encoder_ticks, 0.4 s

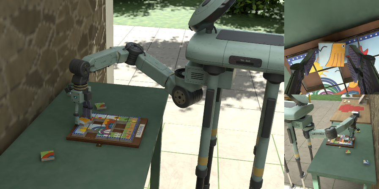R joints 26 109 -84 102 -70 92 86, 660 224 893, 0 0 -100, -15 -99 0, 63. Torso joints 574. Base. Camera -66 1531 1676, 29 -87 -41, -94 -33 2
2345,3290,1095,3203,1252,3097,3021,63,574,0,0,2048

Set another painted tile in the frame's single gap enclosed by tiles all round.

2346,3288,1093,3205,1250,3093,3022,43,574,0,0,2048
